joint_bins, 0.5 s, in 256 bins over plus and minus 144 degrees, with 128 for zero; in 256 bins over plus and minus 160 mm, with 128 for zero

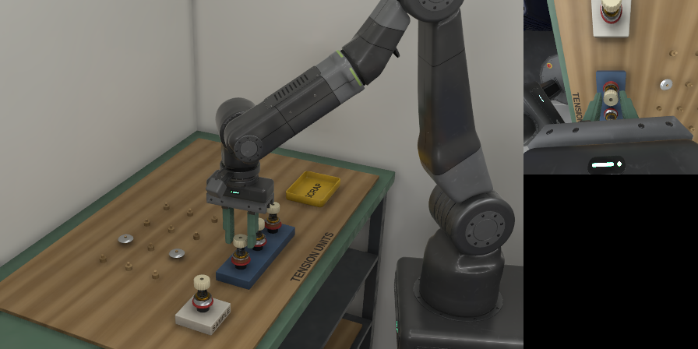R joints -18 24 99 0 57 121, 468 64 92, 0 0 -100, 98 -22 0, 32. Torso joints 412. Camera 285 1140 780, 12 -88 -46, -99 -14 0

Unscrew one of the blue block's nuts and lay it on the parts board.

128 128 128 128 128 124 30 128
